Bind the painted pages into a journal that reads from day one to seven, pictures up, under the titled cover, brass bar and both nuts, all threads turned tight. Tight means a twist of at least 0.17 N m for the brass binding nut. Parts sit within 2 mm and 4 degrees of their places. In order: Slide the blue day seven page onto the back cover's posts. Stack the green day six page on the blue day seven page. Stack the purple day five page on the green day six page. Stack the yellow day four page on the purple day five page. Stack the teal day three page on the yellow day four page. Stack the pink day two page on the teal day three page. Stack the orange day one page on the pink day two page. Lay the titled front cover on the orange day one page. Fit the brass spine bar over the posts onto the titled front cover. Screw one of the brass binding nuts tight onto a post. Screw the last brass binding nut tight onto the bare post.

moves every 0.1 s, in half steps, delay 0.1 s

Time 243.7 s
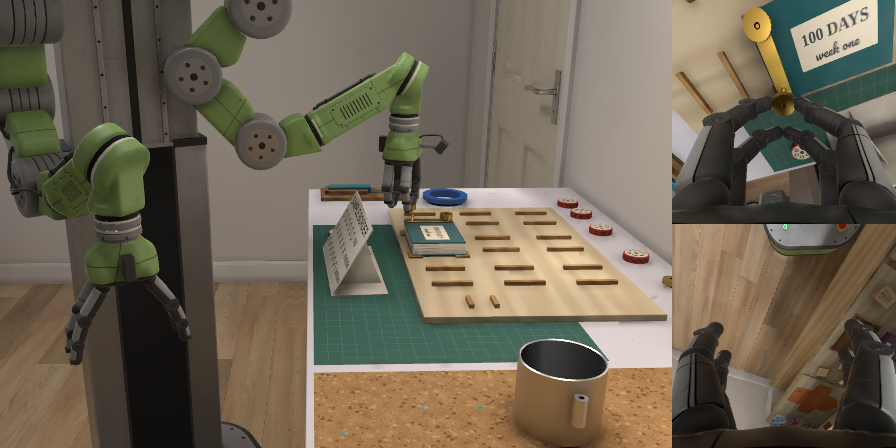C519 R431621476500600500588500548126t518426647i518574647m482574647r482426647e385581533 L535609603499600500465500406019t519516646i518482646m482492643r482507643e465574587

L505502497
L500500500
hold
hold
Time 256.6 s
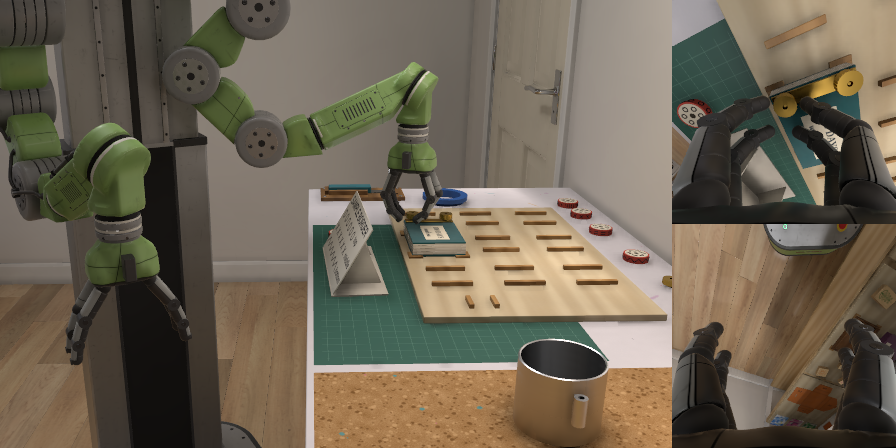C519 R431621476500600500588500548126t518426647i518574647m482574647r482426647e385582533 L539613598500600500597500476031t519524646i518477646m482481645r482519645e466572588

L515500505500386500500e514496502
L514500509500386500500e514498502
L513498512501386498500e514500502
L510498516500386500500e512502502
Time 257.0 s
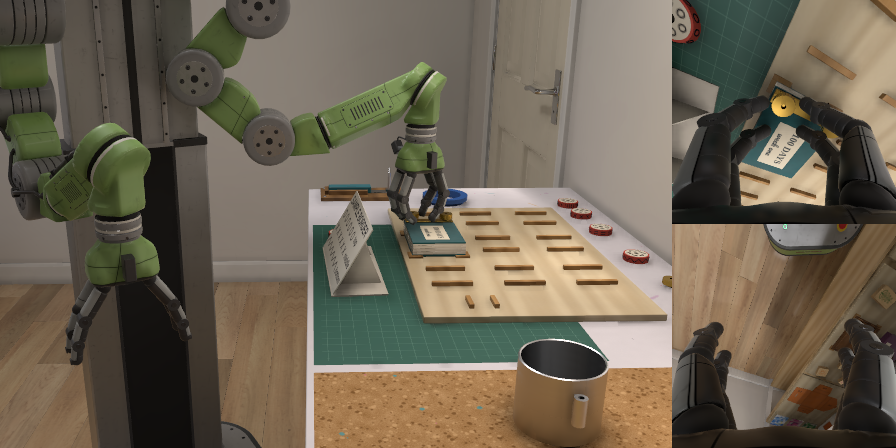C519 R431621476500600500588500548126t518426647i518574647m482574647r482426647e385582533 L543613599500600500575500566032t519524647i518476647m482477646r482523646e470572588

L507498517500386500500e511500504
L503500518500384500500e506498502
L498498518500386500500e502500501
L497498518501386498500e499502502
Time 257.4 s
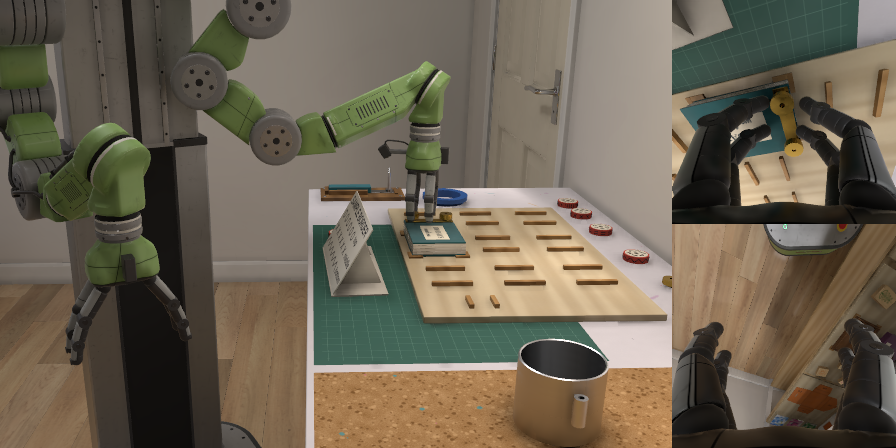C519 R431621476500600500588500548126t518426647i518574647m482574647r482426647e385582533 L545613602500600500500500600032t519524647i518476647m482477646r482523646e472572589

L493498517501384498500e497502501
L489498515500386500500e494500500
L485498514500386500500e492498500
L482500511500384500500e488498498
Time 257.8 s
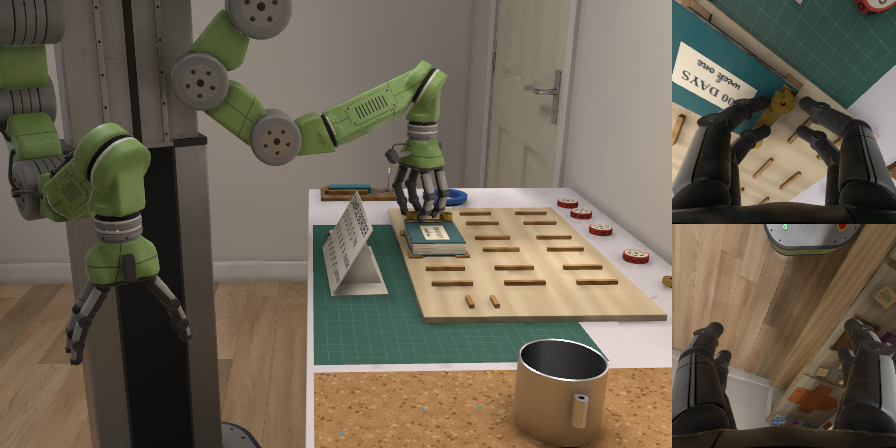C519 R431621476500600500588500548126t518426647i518574647m482574647r482426647e385582533 L543612605500600500425500566032t519524647i518476647m482477646r482523646e471572589

L481500507500384500500e486502498
L482500503500386500500e486502498
L481500500500386500500e485502495
L480500496500386500500e485506495
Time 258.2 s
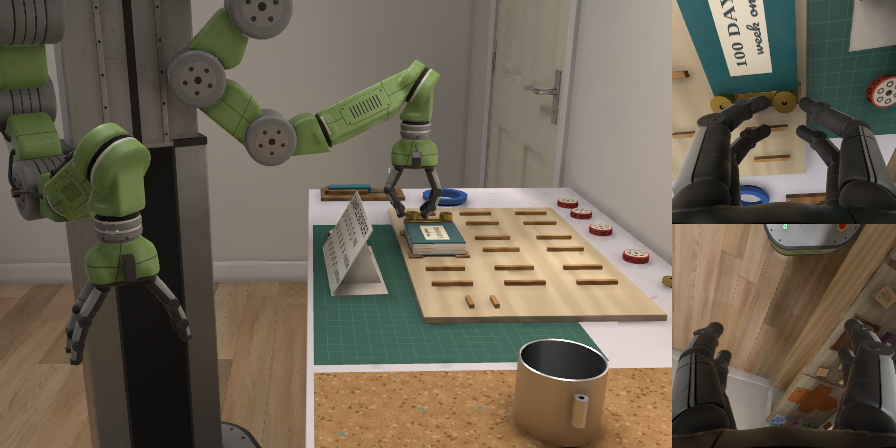C519 R431621476500600500588500548126t518426647i518574647m482574647r482426647e385582533 L539613607500600500401500486032t519524647i518476647m482477646r482523646e468572588

L483500493500394500500e489514496
L490500493500432500500e494512498
hold
L499500502
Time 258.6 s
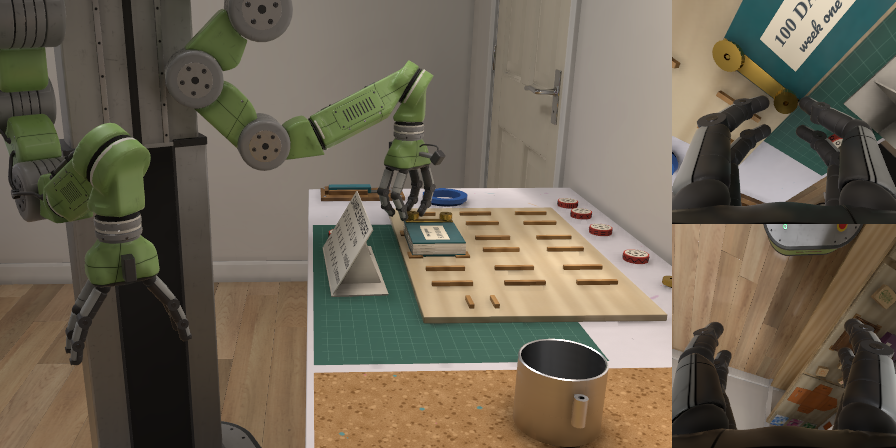C519 R431621476500600500588500548126t518426647i518574647m482574647r482426647e385583533 L537613605500600500426500432032t519524647i518476647m482477646r482523646e466574588

hold
Lt500497500i500503500m500502500r500498500
Lt500495500i500506500m500507500r500496500
Lt500495500m500504500r500496500
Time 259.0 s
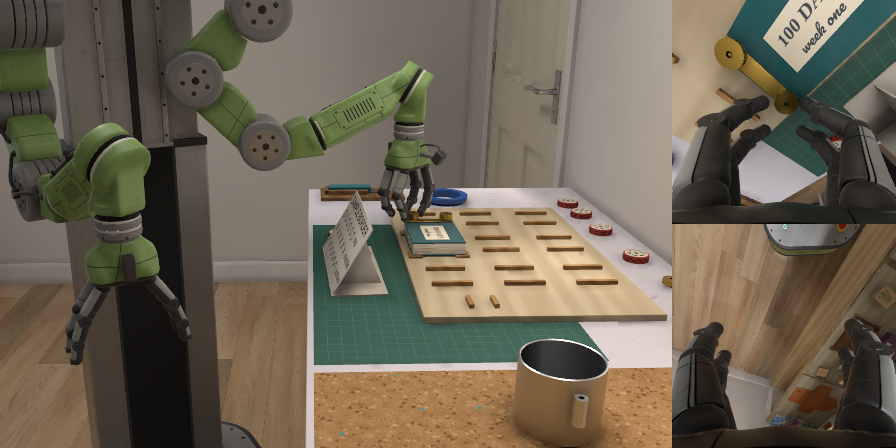C519 R431621476500600500588500548126t518426647i518574647m482574647r482426647e385583533 L537613605500600500427500431029t519522647i518478647m482478646r482522646e466574588

Lt500495500i500506500m500504500r500496500
Lt500500499i500505500m500504501r500496501
Lt500501499m500504500r500496500
Lt500496499i500504498m500502499r500498499
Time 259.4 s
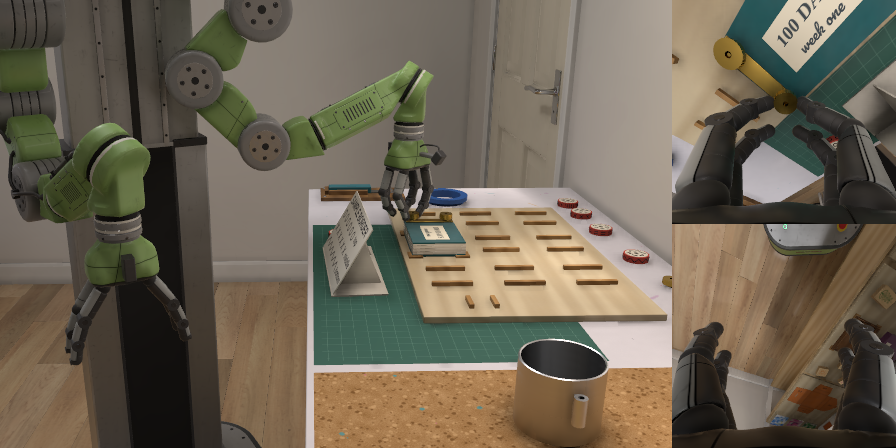C519 R431621476500600500588500548126t518426647i518574647m482574647r482426647e385583533 L537613605500600500427500432021t519520647i518483647m482483647r482517647e466574588

Lt500490498i500509496m500506497r500493497
Lt500487496i500514494m500511495r500489495
Lt500487495i500515494m500511495r500489495
L499498502500506500500t500488496m500507497r500493497
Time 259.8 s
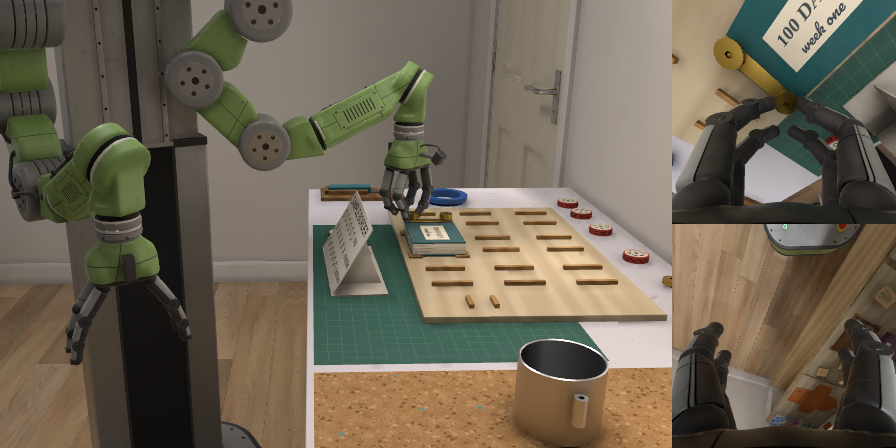C519 R431621476500600500588500548126t518426647i518574647m482574647r482426647e385583533 L537613605500600500427500432018t519518647i518484646m482490644r482510644e466574588

L506498506498548499500m500503499r500497499
L512498508498592499500
L517498507501614498500
L518498503501618498500
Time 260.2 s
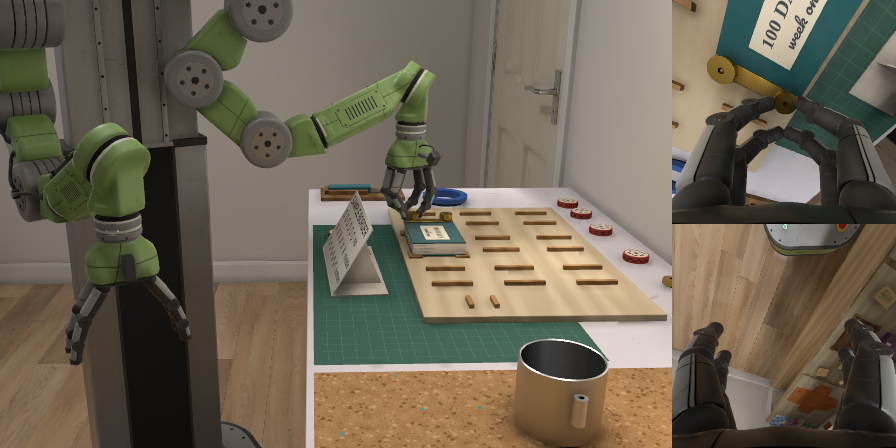C519 R431621476500600500588500548126t518426647i518574647m482574647r482426647e385583533 L538613606499600500408499460018t519518647i518484646m482494642r482507642e467572588

L517498499500618500500
L514498496500618500500
L513498493500618500500e508494500
Re500498500 L510500488500618500500e508504500
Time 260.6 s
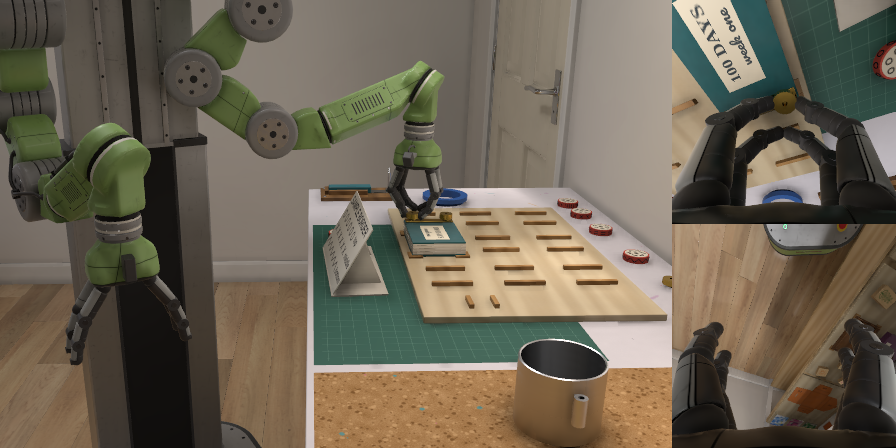C519 R431621476500600500588500548126t518426647i518574647m482574647r482426647e385583533 L543613606499600500416499555018t519517647i518483647m482494642r482507642e470568589

L509498486500618500500e506504500
L505498485498618499500e501498498
L498500485498618499500e496500499
L496498486500616500500e494504498
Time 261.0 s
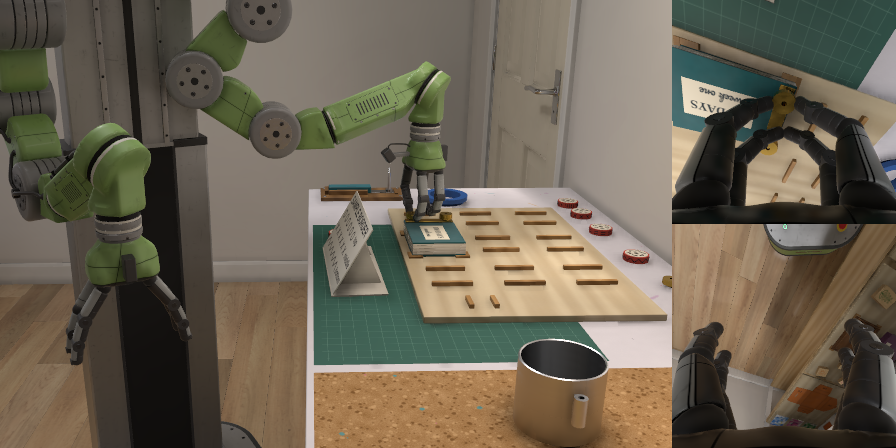C519 R431621476500600500588500548126t518426647i518574647m482574647r482426647e385582533 L545613602500600500489500599018t519517647i518483647m482494642r482507642e471568588

L492498485500618500500e492504498
L487498488500618500500e488502498
L484498491500618500500t500492496e484500497
L481500492500618500500e482500497
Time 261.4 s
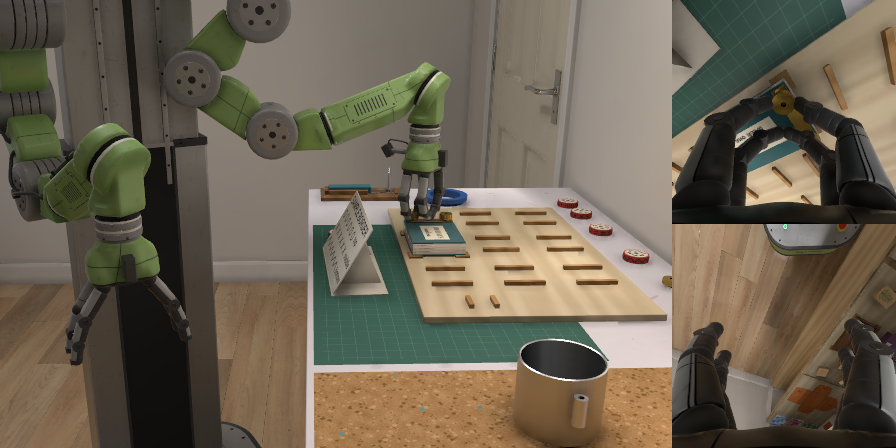C519 R431621476500600500588500548126t518426647i518574647m482574647r482426647e385582533 L544613598500600500569500572018t518516646i518482647m482494642r482507642e469569588

Re496480505 L480498496501618498500e482504497
L480498502501618498500e482506497
L479498506500618500500t500491497i500518493e484502497
L481498509500618500500e484500497
